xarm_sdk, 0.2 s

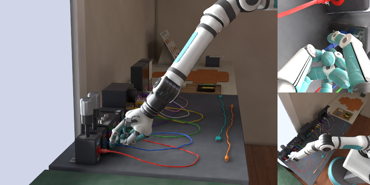R 730 380 33, 62 0 -79, 25 -95 19, 14, tips 0 14 124, 24 -8 151, 6 9 148, 16 -12 102, 22 8 79. Base. Camera 407 1730 519, 18 -96 -21, -98 -19 0
arm.set_servo_cartesian([730.1, 380.2, 33.0, 166.4, -35.8, 22.7])
arm.set_gripper_position(74)
arm.move_thumb(0.0, 14.5, 123.8)
arm.move_index(24.4, -8.3, 150.7)
arm.move_middle(5.8, 8.7, 147.6)
arm.move_ring(15.6, -11.8, 101.7)
arm.move_little(22.5, 7.8, 78.8)
base.move(0.0, 0.0, 0.0)

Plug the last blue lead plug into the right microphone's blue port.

arm.set_servo_cartesian([730.1, 380.5, 33.0, 166.4, -35.8, 22.7])
arm.set_gripper_position(97)
arm.move_thumb(0.0, 27.6, 100.6)
arm.move_index(10.6, -3.4, 147.1)
arm.move_middle(1.9, -0.7, 144.0)
arm.move_ring(11.9, -17.5, 93.4)
arm.move_little(20.3, 6.7, 93.5)
base.move(0.1, 0.0, 0.0)
